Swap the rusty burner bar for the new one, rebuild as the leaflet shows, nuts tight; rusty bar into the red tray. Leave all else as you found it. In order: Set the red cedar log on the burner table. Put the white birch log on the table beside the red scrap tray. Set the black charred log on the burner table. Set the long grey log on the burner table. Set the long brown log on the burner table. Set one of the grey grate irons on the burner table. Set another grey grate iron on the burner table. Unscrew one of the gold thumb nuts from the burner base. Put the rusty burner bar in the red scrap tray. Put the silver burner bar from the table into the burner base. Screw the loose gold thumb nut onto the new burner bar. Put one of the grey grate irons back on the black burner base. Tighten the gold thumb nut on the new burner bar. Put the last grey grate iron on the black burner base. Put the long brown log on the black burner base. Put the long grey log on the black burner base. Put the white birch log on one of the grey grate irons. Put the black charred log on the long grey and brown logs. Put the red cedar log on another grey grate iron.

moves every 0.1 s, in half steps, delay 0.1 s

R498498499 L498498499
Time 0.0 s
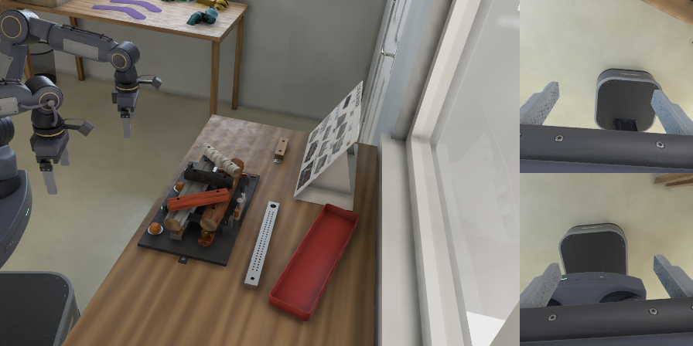C536 R391684483500600500508500400110e331619432 L417691563500600500508500400110e341624577

R498496499 L498496499
R498488499e502488501 L498488499e500490500
R497478501e502476501 L498476499e500476500
R497464501e502462501 L497464501e500464500
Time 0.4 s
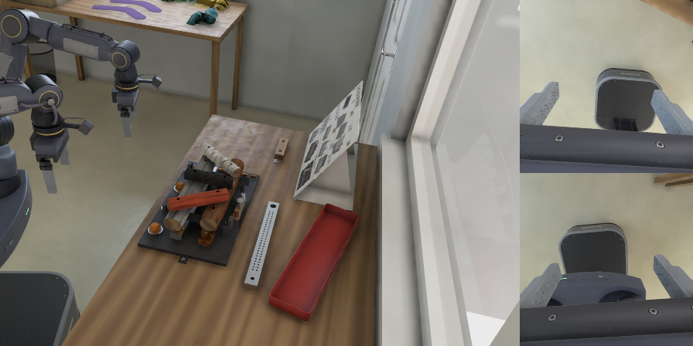C536 R391683483500600500508500400110e331619432 L417690563500600500508500400110e341623577

R498456499e500458500 L497456501e500458500
R498446499e500456500 L498446499e500456500
R498444499e500456500 L498442499e500456500
R497450501e502458501 L498450499e501458498
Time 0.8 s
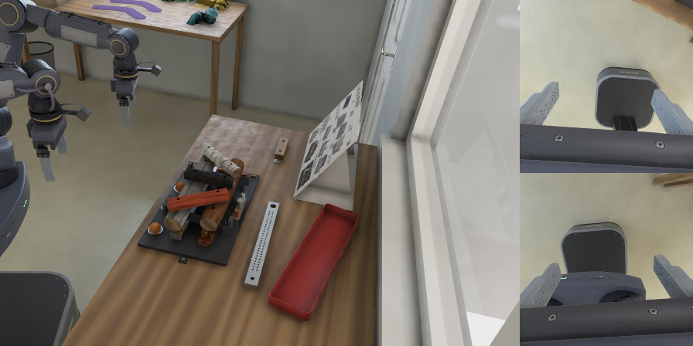C536 R391673483500600500508500400110e331610432 L417680562500600500508500400110e341615577

R497454501e502458501 L497454501e501458498
R498458499e502458501 L498460499e503458499
R498458499e502458501 L498458499e502458501
R498460499e502456501 L498458499e502458501
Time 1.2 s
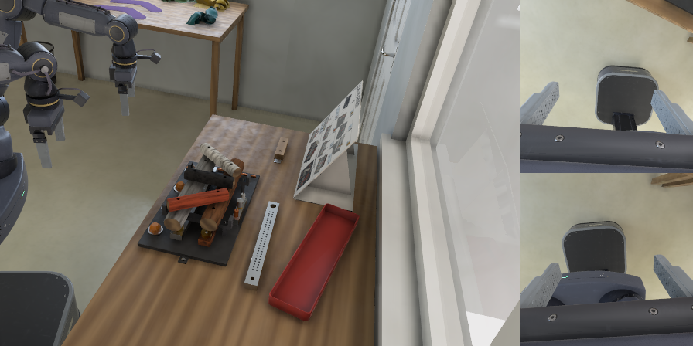C536 R391664483500600500508500400110e331602432 L417671563500600500508500400110e340606577

R497456501e502456501 L497454501e500456500
R497456501e502456501 L497454501e501458498
R498454499e502456501 L498456499e503456499
R498456499e502456501 L498456499e503456499
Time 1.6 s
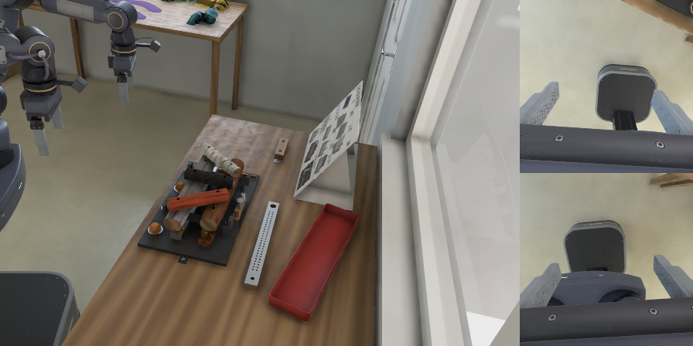C536 R391655483500600500508500400110e331593432 L417662563500600500508500400110e340598577

R498456499e502456501 L498458499e502458501
R497458501e502458501 L497456501e502458501
R497456501e502456501 L497454501e500456500
R498456499e502456501 L497456501e501456498
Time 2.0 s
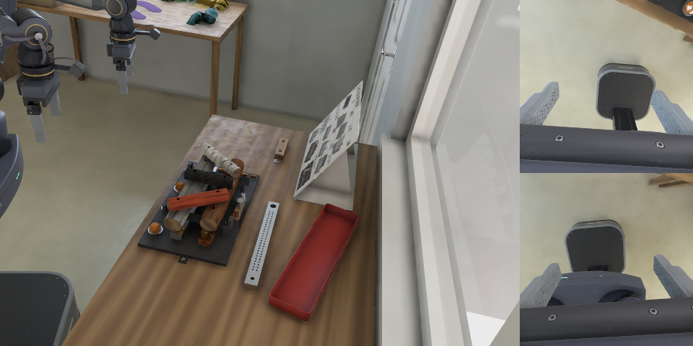C536 R391646483500600500508500400110e331584432 L417653563500600500508500400110e340589577

R498454499e500456500 L498456499e503456499
R498456499e500456500 L498458499e503458499
R498460499e502456501 L498458499e502456501
R498466499e502456501 L498464499e502456501
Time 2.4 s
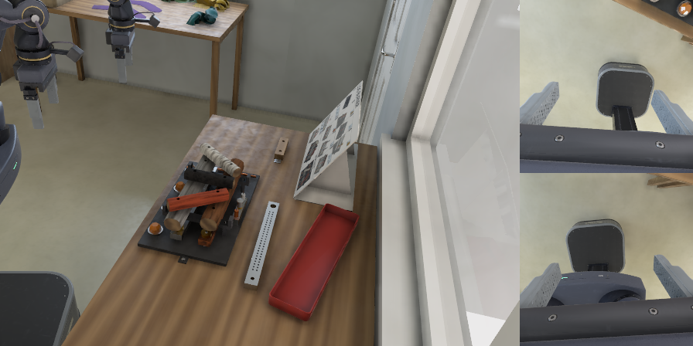C536 R391637483500600500508500400110e331575432 L417644563500600500508500400110e340580577

R497478501e502468501 L498478499e502470501
L497490501e503486499
hold
hold
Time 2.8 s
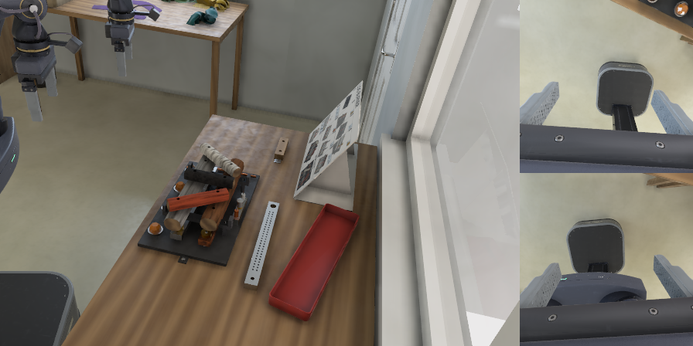C536 R391634483500600500508500400110e331568433 L417641563500600500508500400110e341573577

hold
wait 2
B504502498
B512505494
R500498500 B522510489
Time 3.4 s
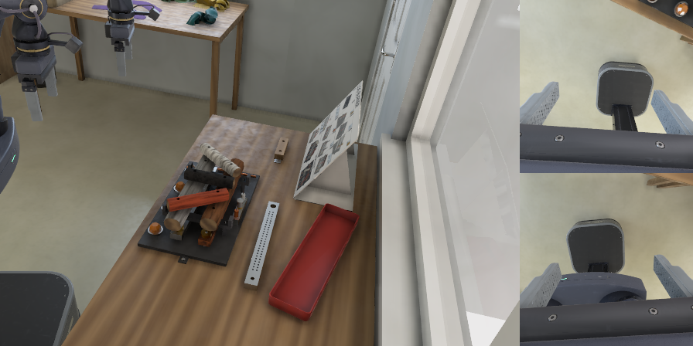C536 R391634483500600500508500400110e332568433 L417641563500600500508500400110e341573577

B532514485
B541518480
B548520477
B555523473
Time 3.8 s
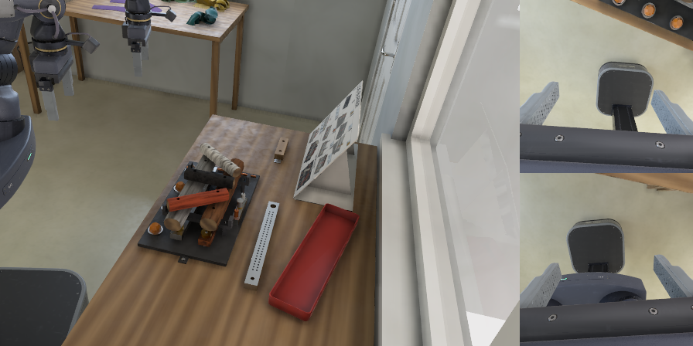C536 R402634485500600500504500400110e340568437 L431641564500600500504500400110e356573582

L500498500 B560525471
B563526469
B566527468
B566527468
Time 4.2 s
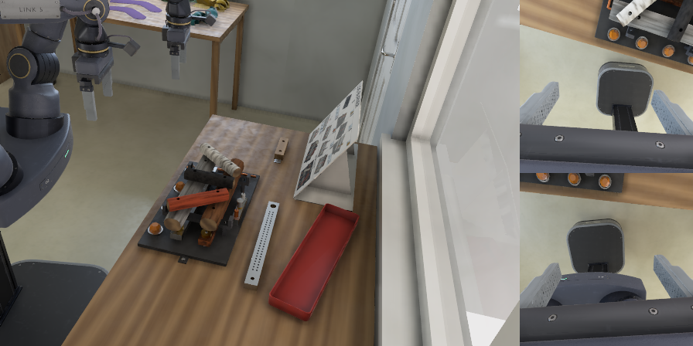C536 R424634489500600500496500400110e358568446 L459641565500600500496500400110e385573588

B566527468
B563526469
B558524471
B554523474
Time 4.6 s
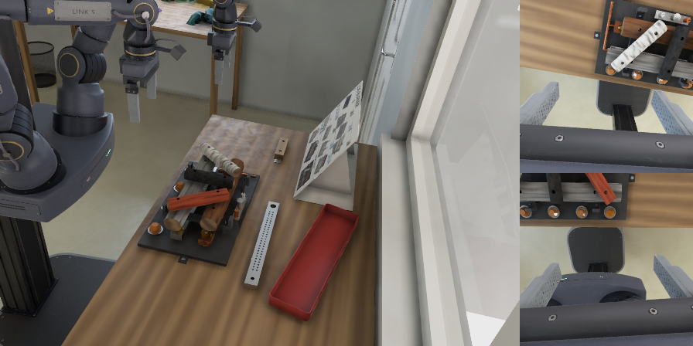C536 R448634490500600500487500401110e378568453 L491641563500600500487500401110e418573593

B547520477
B539516481
B529512485
B520509490
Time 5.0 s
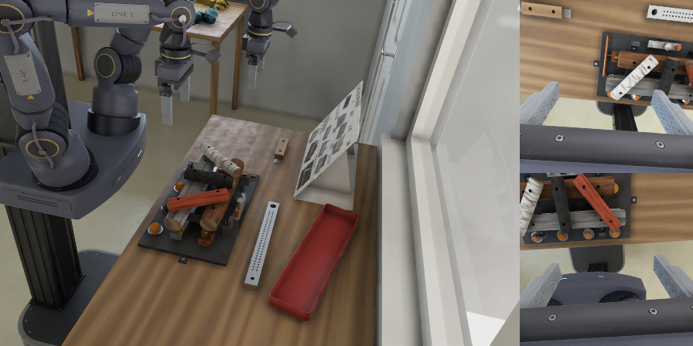C536 R466634490500600500480500402110e394568458 L513641559500600500480500402110e443573594

B510505495
hold
hold
hold
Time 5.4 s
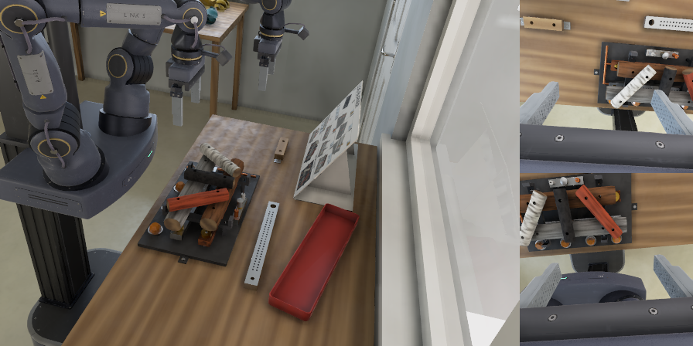C536 R470634490500600500478500402110e398568459 L519641558500600500478500402110e450573595

hold
hold
hold
hold
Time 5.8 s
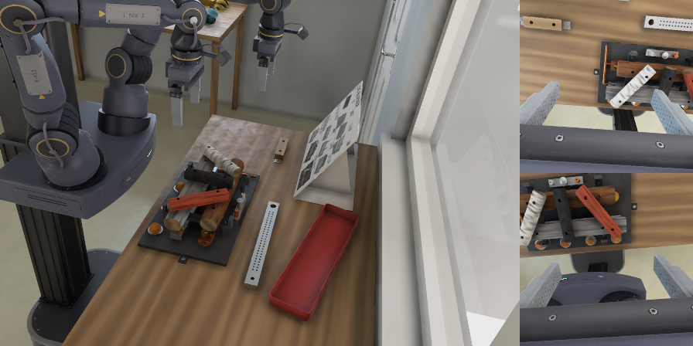C536 R470634489500600500478500402110e398568459 L519641558500600500478500402110e450573594

R500518500500494500460 L491506500500504500460
R503542502500486500460 L486516501500508500460
R510574503500476500460 L477528501500516500460
R513600505500468500500 L468540500500522500500
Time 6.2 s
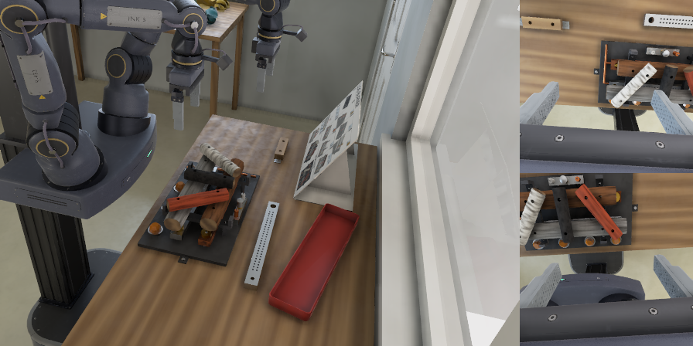C536 R471638489500600500482500402110e399568459 L518642558500600500476500403110e450573595

R516618504500462500500 L457554499500528500460
R516622504501460498460 L452562500500532500473
R516622504501458498500 L447566500500536500500
R516622504501458498500 L445566499500536500500
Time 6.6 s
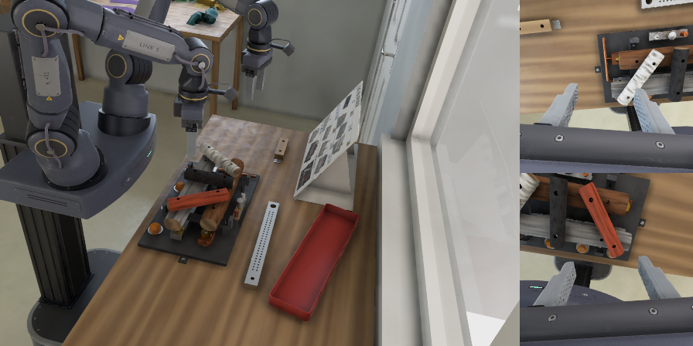C536 R474661490499600500508500400067e410570460 L510653558500600500458500409059e446572597

R514624503500460500500 L444568501500536500500
R511620504498466499500 L447566500500534500500
R507614504499478497500 L452560500500532500500
R503600502501490498500 L460548498500526500500
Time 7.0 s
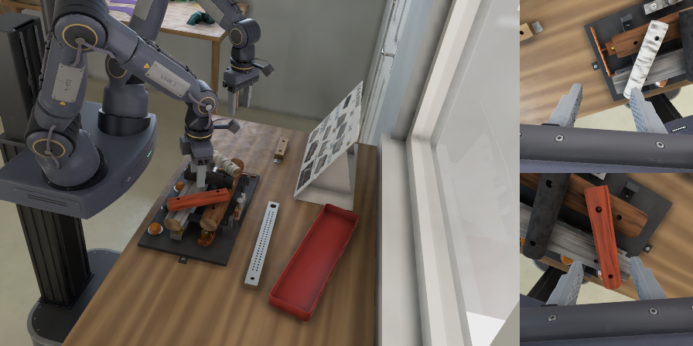C536 R478686491499600500535500406056e427575462 L500667557500600500436500423056e444572599

R500574500 L472532500498518499500
R498550499500500500460 L482520499498512499500
R497526501499500497460 L488510500500506500500
R498508499499500497460
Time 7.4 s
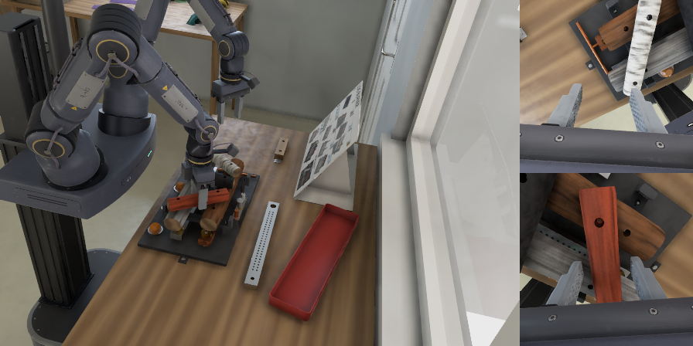C536 R478703491499600500539500408056e439582465 L494675557500600500426500433056e444572600

R498498499500500500460
R498498499500500500461
hold
hold
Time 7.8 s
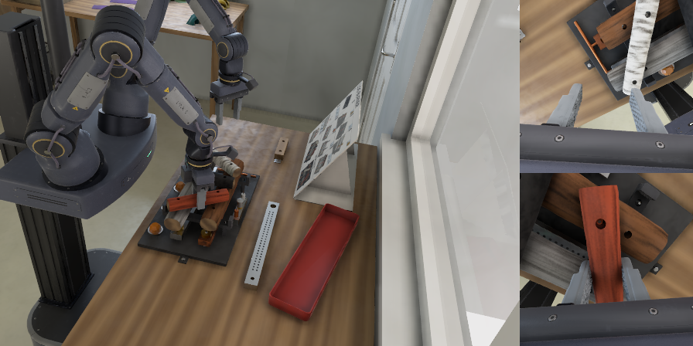C536 R478704491500600500539500408033e440582465 L493675557500600500425500434056e445572600

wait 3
R497496501
L496498500
hold
hold
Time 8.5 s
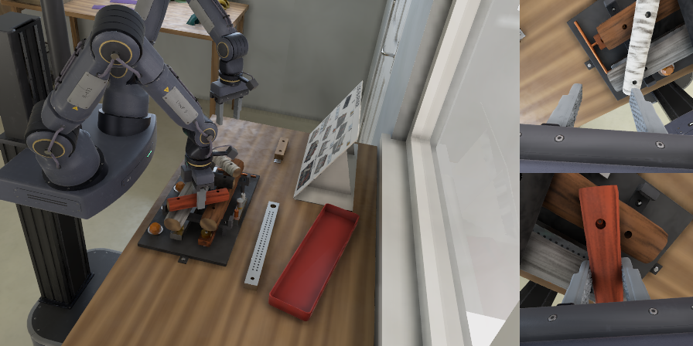C536 R478704491500600500539500408033e440582465 L493675557500600500425500433056e445572600

hold
R498476499 L497506494
R498452496 L495516485
R493434475500506500500 L491530472
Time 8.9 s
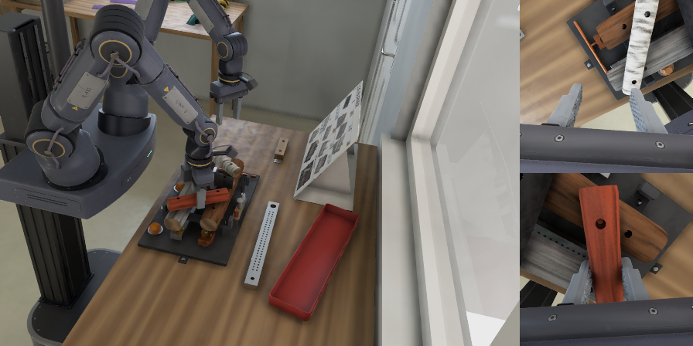C536 R478703491500600500539500408033e439581465 L493676557500600500425500433056e445572599

R485434445500512500500 L489542459
R477468411500518500500 L486554448
R471508385500524500500 L483560444
R470532375502528501500 L488564452
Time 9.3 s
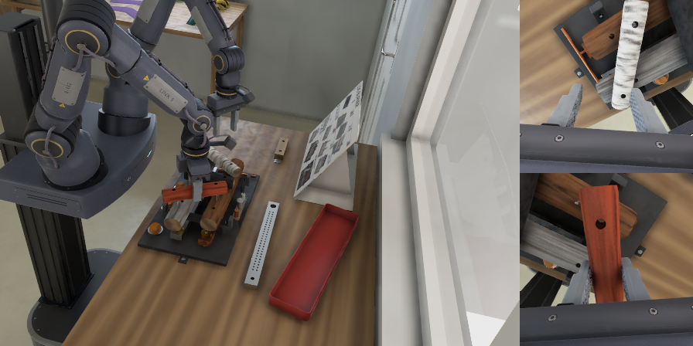C536 R476691481501600500533500405033e426576459 L491684549500600500425500434056e452574593

R470532375500528500500 L490564465
R467532376497526501500 L494560483
R467532376497526501500 L496552495
R468532374500526500500 L497538501
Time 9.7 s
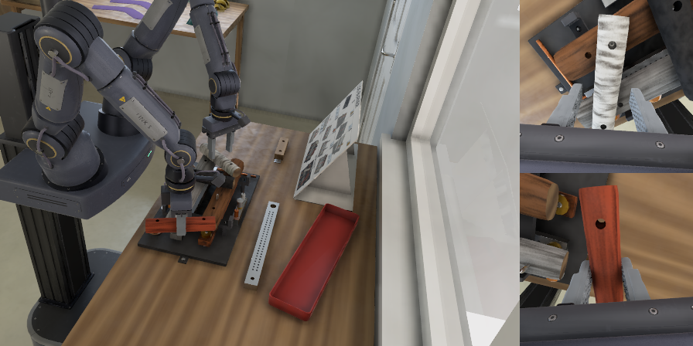C536 R470698455500600500514500401033e422578450 L489697541500600501425500434056e461579583

R469534372500528500500 L497528501498500499460
R470532375498528499500 L499514502498502499460
R471534378498526499500 L499504502500500500460
R471540382498524499500 L499498502
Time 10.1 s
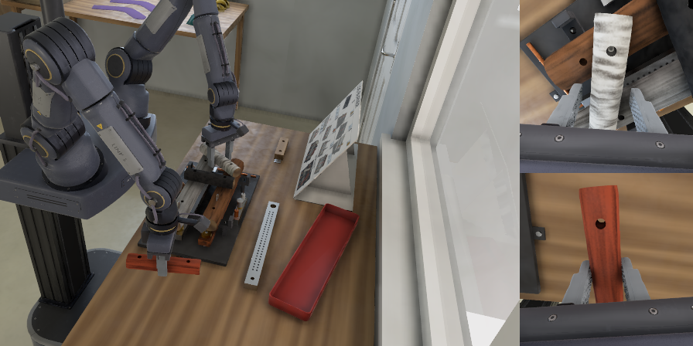C536 R464706429500600501494500400033e421582441 L489704541500600500425500434056e465581580

R475552398500522500500
R481570432500516500500 L499500502500500500460
R491584467 L499500502500500500466
R498576492498502499500
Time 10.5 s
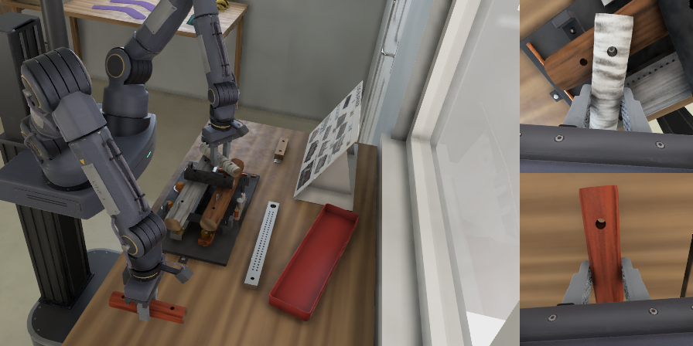C536 R459717408500600501479501402033e423592430 L489704541500600500425500434033e465581580

R500554500498500499523
R498528503
hold
hold
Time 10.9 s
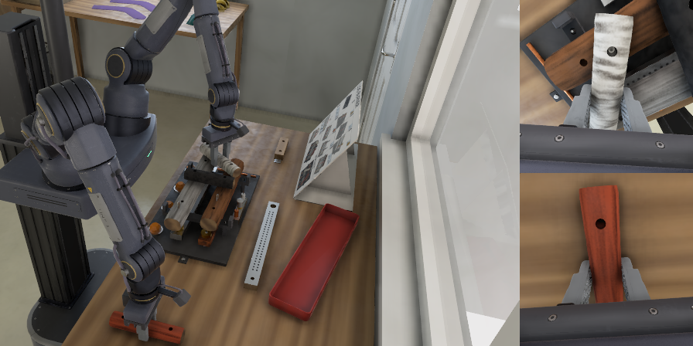C536 R459729406500600500478500402033e428601425 L489704541500600500425500434033e465581580

hold
hold
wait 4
L500500504
hold
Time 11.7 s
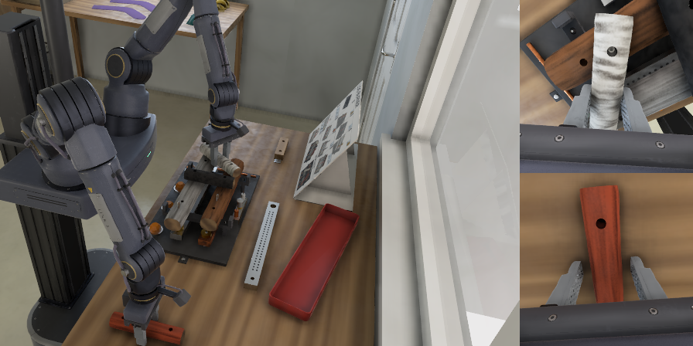C536 R459729407500600500478500402056e429601425 L489704541500600500425500434033e465581580

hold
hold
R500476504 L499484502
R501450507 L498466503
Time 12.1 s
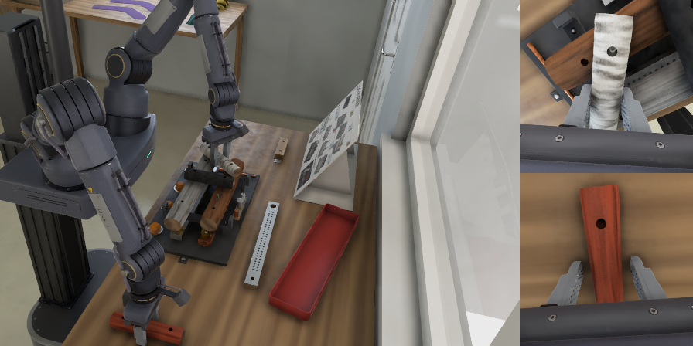C536 R459729407500600500478500402056e429601425 L489704542500600500425500434033e465581580

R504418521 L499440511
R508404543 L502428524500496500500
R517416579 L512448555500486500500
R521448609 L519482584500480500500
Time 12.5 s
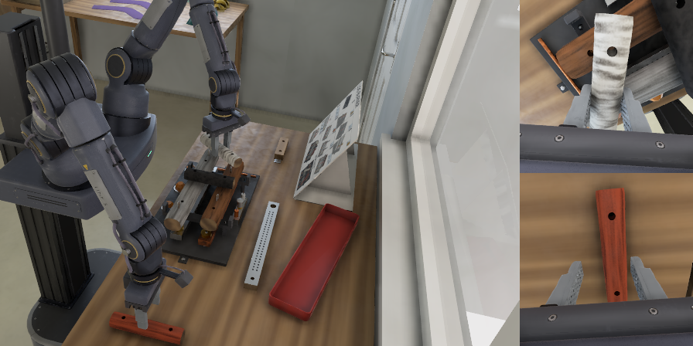C536 R460715411500600500478500402056e423590432 L490694543500600500426500433033e458577586

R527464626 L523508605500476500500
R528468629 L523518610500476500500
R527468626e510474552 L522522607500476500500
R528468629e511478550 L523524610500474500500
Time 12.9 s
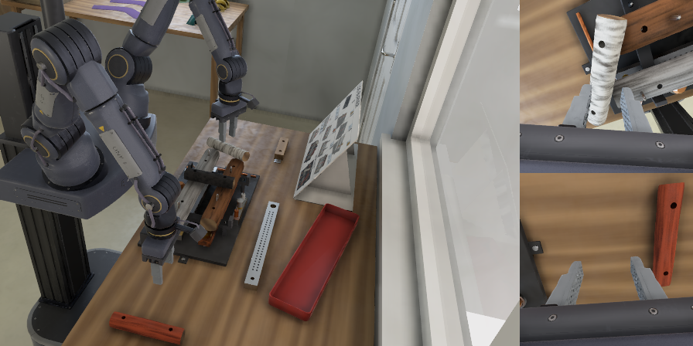C536 R465706434500600500478500402056e424581444 L494693562500600500437500422030e454576596

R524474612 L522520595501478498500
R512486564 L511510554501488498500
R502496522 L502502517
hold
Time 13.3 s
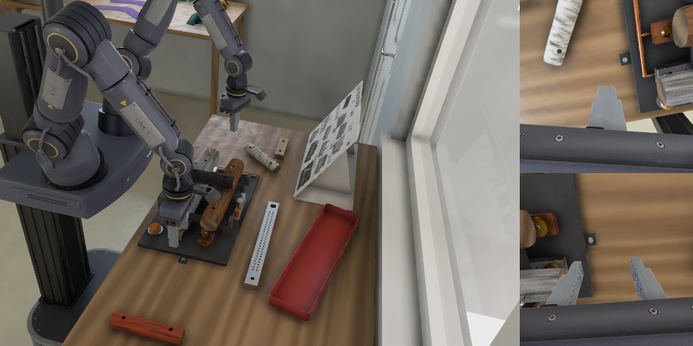C536 R470701456500600500479500402056e425578453 L498697581500600500449500414000e454577602

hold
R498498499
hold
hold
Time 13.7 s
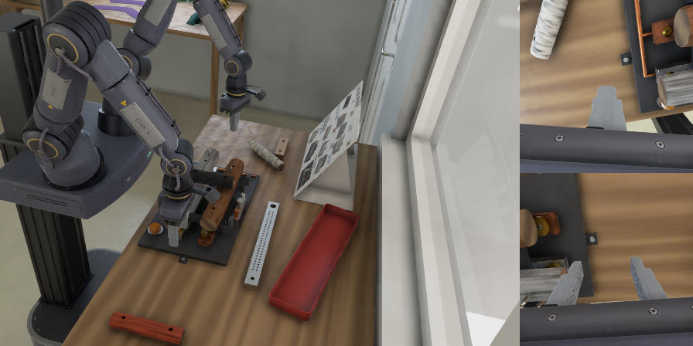C536 R470701456500600500478500402056e425578453 L498697580500600500449500414000e454577602

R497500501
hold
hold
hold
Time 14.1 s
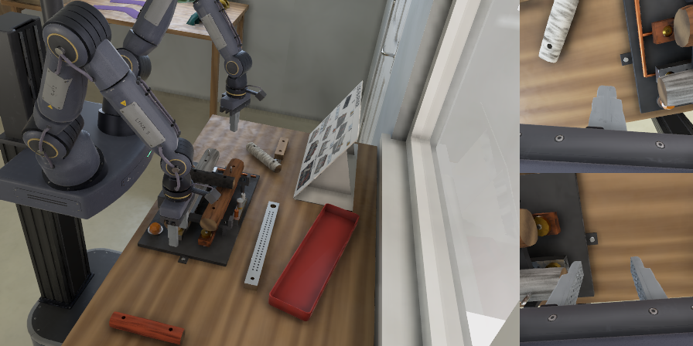C536 R470701456500600500478500402056e425578453 L498697580500600500449500414000e454577602

L499498502500500500540
L499498502500500500540
L497498501500500500540
L498500499500500500540
L498500499500500500540
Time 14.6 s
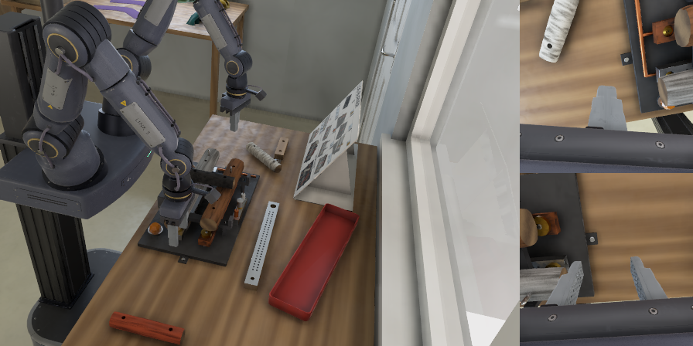C536 R470701456500600500478500402056e425578453 L498697581500600500449500414005e454577602

L498498499500500500533
L497498501
hold
L501500503
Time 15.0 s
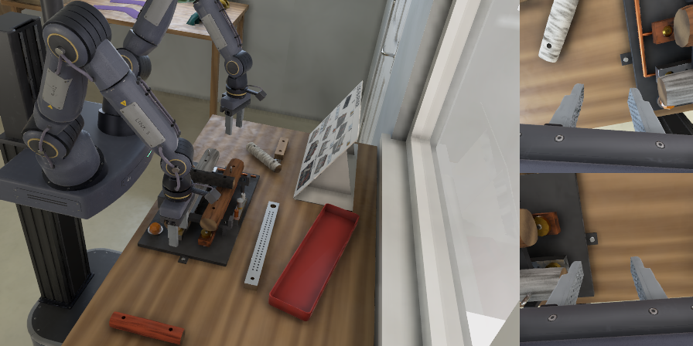C536 R470701456500600500478500402056e425578453 L498697580500600500449500414052e454577602

L512506507500506500500
L530514512500514500500
L556526523500524500500
L578536533498532499500
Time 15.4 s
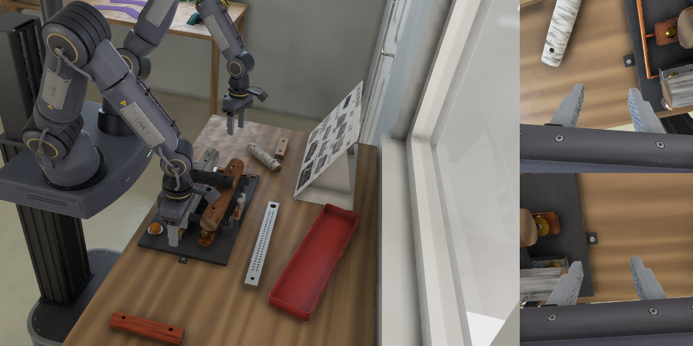C536 R470701456500600500478500402056e425578453 L501698582500600500445500416052e457579603

L588542539498536499500
L585542537501536498500
L568532527501528498500
L545520519501520498500
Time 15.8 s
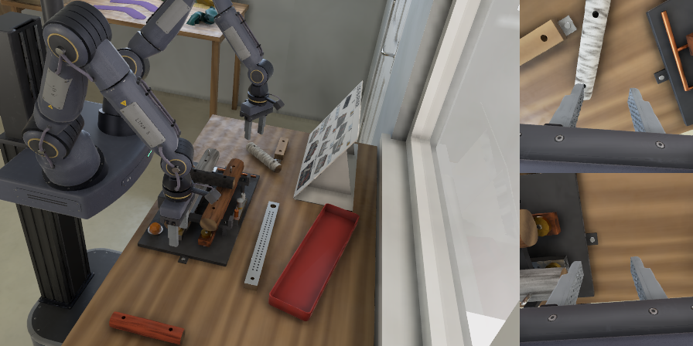C536 R470701456500600500478500402056e425578453 L518707589500600500427499432052e469589606

L520508509
L507502504
L500498500500500500500
hold
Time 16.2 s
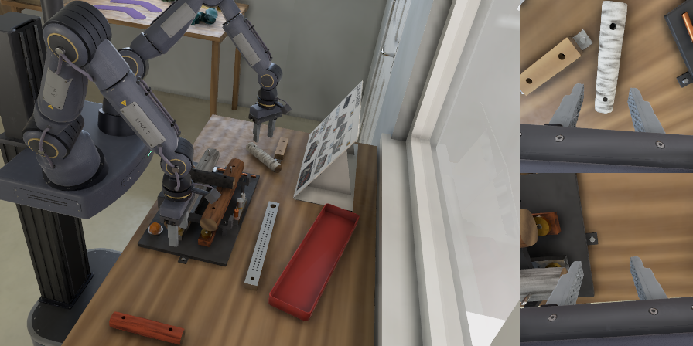C536 R470701456500600500478500402056e425578453 L524710591500600500421500439052e473593607

hold
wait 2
L497496498
hold
hold
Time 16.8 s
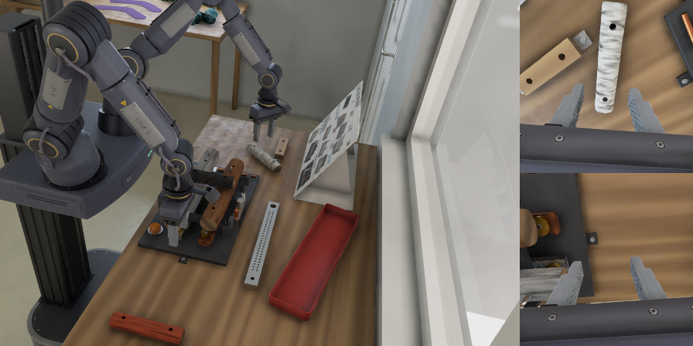C536 R470701456500600500478500402056e425578453 L524709591500600500421500439052e473593607

hold
L497518498
L497538498
L497554498
L498554499
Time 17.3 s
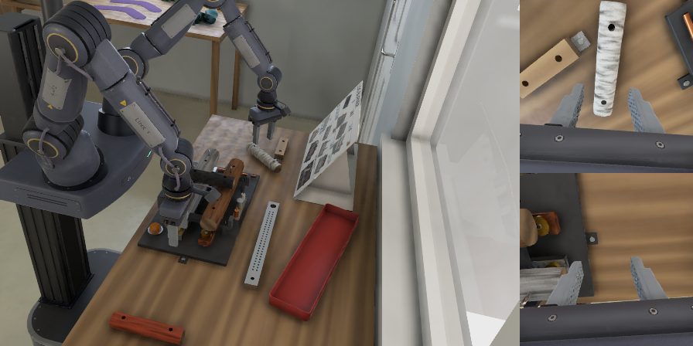C536 R470701456500600500478500402056e425578453 L524713591500600500421500439052e475595607

L497552498
L498548499499500497500
L497542501
L497536501
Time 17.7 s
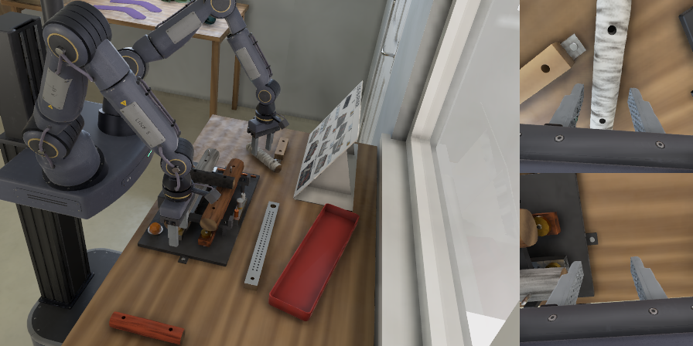C536 R470701456500600500478500402056e425578453 L524724590500600500421500439052e480602606

L497522501
hold
hold
L498498499500500500460
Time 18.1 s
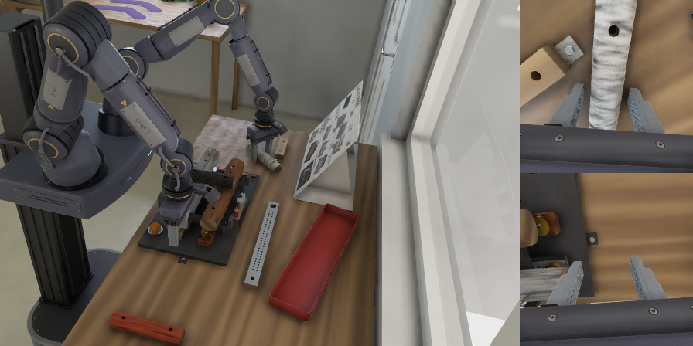C536 R470701456500600500478500402056e425578453 L524729591501600500421500438052e483605605

L498498499500500500460
L498498499500500500460
hold
L497498501500500500460
L498500499500500500490
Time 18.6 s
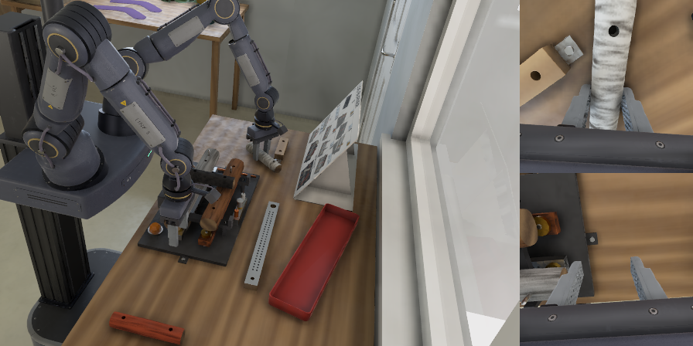C536 R470701456500600500478500402056e425578453 L524729591500600500421500438034e483605605

L498500499500500500490
L498498499500500500490
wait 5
R499490502500500500510 L497478501
R501476505 L497454498
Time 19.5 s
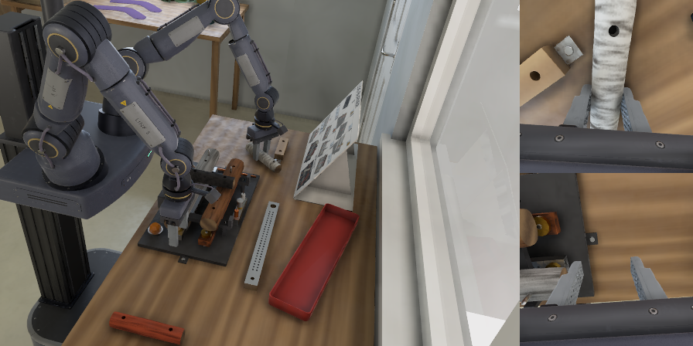C536 R470701456500600500478500402056e425578453 L523729590500600500421500438033e483605605

R504458509 L490424490500496500500
R505444512 L478406478500490500500
R505430515 L458404456500480500500
R505420519 L441410439500472500500
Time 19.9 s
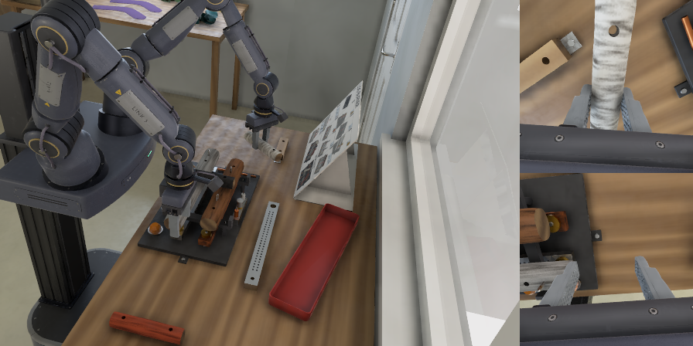C536 R471692458500600500478500402066e420575454 L521713587501600500424500435033e476595605

R506420522505500499500 L432420429500468500500
R509422528513500498500 L430418425500466500500
R510436538528500495500 L430422425499466502500
R513450546542500491500 L429420423499466502500
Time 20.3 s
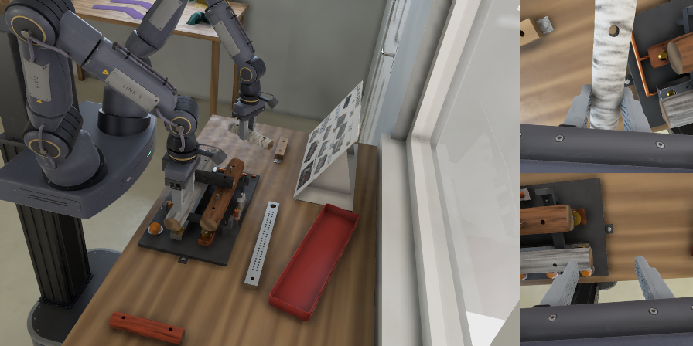C536 R473676463501600506478506403066e409571455 L507697573501600500441501419033e462581598

R512470548551500487500 L428420424499464502500
R509486544551500487500 L430422425499466502500
R508496543551500487500 L431424424494466503500
R508498543553500488500 L432430418485468505500
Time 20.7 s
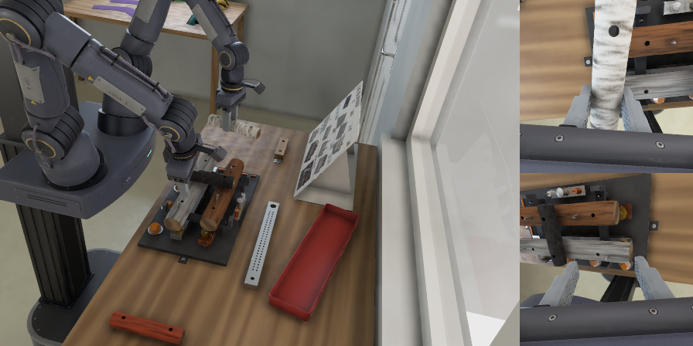C536 R475671472509592539480540411066e406572452 L493681557500600499462500407033e448572596

R509498542553500488500 L438446414463476513500
R508496539551500487500 L453466413439484518500
R509494542553500488500 L468482422424492521500
R508494539553500488500 L483492433420498519500
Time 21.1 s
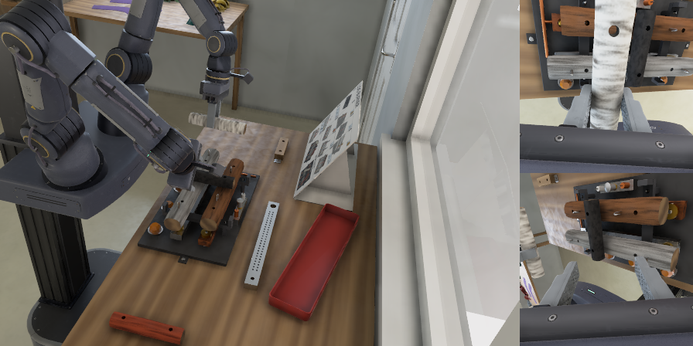C536 R477671480515570570485571431066e410575446 L482671540493595469479469407033e439570600

R508494539551500487500 L488496440421500517500
R507492536551502487500 L491496442421498517500
R505492535551502487500 L490492444421498517500
R505492532551500487500 L490490448422498516500
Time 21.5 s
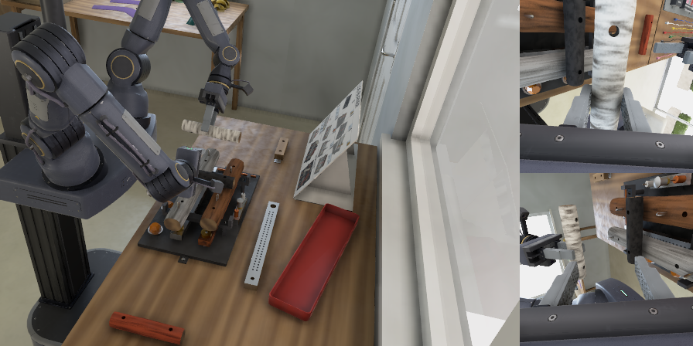C536 R479669488520539590491592462066e418583437 L478670527482563425487423438033e447575606

R505492528545500489500 L491490451422498516500
R505492524540500490500 L492490457425498515500
R503494520532500493500 L495490468440498512500
R499496513521500496500 L496492479458498509500e560590527
